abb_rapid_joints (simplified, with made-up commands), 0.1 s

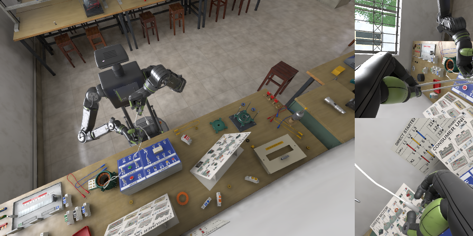R joints 32 39 -45 136 0 -46 139, 455 -17 1111, 34 94 1, 94 -34 0, 13, tips 18 27 106, 17 66 108, 6 43 74, -10 41 66, -21 39 60. L joints 111 15 -44 61 112 -99 -70, 468 18 1367, 47 -35 -81, 58 81 -1, 0, tips 13 -42 126, 17 -50 125, 6 -45 63, -10 -43 56, -22 -42 51. Torso joints 413. Base. Camera 941 30 2018, -48 19 -86, 43 90 -4
T_ROB_R: MoveAbsJ [32.5,38.7,-44.5,136.1,0.4,-46.1,138.8], v10, fine, tool0;
T_ROB_R: g_MoveTo 13.0;
T_ROB_R: Set_thumb [17.9,27.0,106.0];
T_ROB_R: Set_index [17.5,66.4,107.5];
T_ROB_R: Set_middle [6.3,43.5,74.2];
T_ROB_R: Set_ring [-9.9,40.7,65.9];
T_ROB_R: Set_little [-21.1,38.8,59.7];
T_ROB_L: MoveAbsJ [111.2,15.3,-44.3,61.5,112.2,-98.8,-70.1], v10, fine, tool0;
T_ROB_L: g_MoveTo 0.0;
T_ROB_L: Set_thumb [13.2,-42.1,125.5];
T_ROB_L: Set_index [16.7,-50.3,125.3];
T_ROB_L: Set_middle [6.2,-45.2,62.6];
T_ROB_L: Set_ring [-10.4,-43.3,55.6];
T_ROB_L: Set_little [-21.9,-42.0,50.7];
Set_torso [413.1];
Set_base [0.0,0.0,0.0];

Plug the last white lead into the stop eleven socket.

T_ROB_R: Set_thumb [17.8,26.8,106.0];
T_ROB_R: Set_index [17.4,66.5,107.5];
T_ROB_R: Set_middle [6.3,43.5,74.3];
T_ROB_R: Set_little [-20.8,38.7,59.8];
T_ROB_L: Set_thumb [17.5,-67.2,115.8];
T_ROB_L: Set_index [21.6,-27.8,114.4];
T_ROB_L: Set_middle [6.3,-44.9,63.2];
T_ROB_L: Set_ring [-10.2,-42.9,55.6];
T_ROB_L: Set_little [-21.4,-41.7,50.9];
Set_base [0.0,0.1,0.0];
